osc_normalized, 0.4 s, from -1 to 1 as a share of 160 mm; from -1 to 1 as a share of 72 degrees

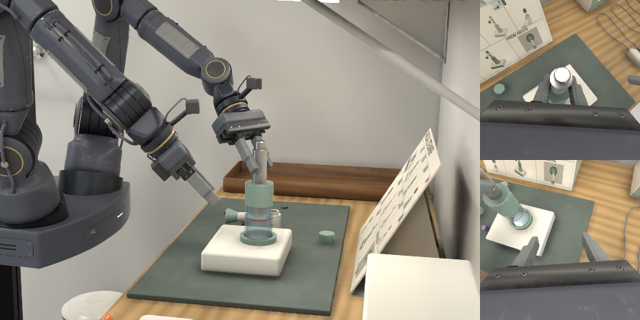R 494 -235 997, 60 29 -74, 43 -90 0, 74. L 547 -62 1019, 54 -39 -75, -59 -81 0, 29. Base. Camera 896 -1514 1343, -25 94 -21, 96 26 1

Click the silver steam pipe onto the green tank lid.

[0.000, 0.000, 0.000, 0.000, 0.000, 0.000, -0.35, -0.003, 0.001, 0.022, -0.001, 0.003, 0.001, -0.03, 0.000, 0.000, 0.000]
